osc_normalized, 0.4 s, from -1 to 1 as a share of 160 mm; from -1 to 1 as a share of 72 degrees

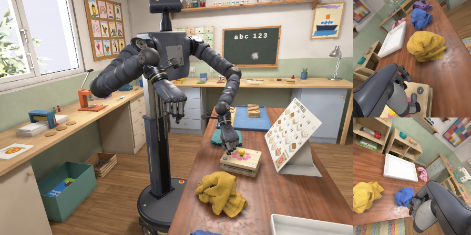R 577 -447 374, 0 -1 -100, 100 0 0, 0, tips 21 44 80, 17 48 125, 6 43 74, -10 40 66, -22 39 60. L 537 -88 88, 0 0 -100, -82 57 0, 18, tips 17 -24 107, 17 -70 108, 7 -43 74, -10 -41 65, -22 -40 59. Base. Camera 1075 -917 629, -69 65 -34, 70 72 -5

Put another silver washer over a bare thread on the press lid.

[0.000, 0.000, 0.000, 0.000, 0.000, 0.000, 1.00, 0.000, 0.000, 0.000, 0.000, 0.000, 0.000, 0.000, 0.000, 0.000, 0.000, 0.000, 0.000, 0.000, 0.000, 0.000, -0.185, 0.342, 0.155, 0.002, 0.000, 0.153, 0.64, 0.000, 0.000, 0.000, 0.000, 0.000, 0.000, 0.000, 0.000, 0.000, 0.000, 0.000, 0.000, 0.000, 0.000, 0.000, 0.000, 0.000, 0.000]
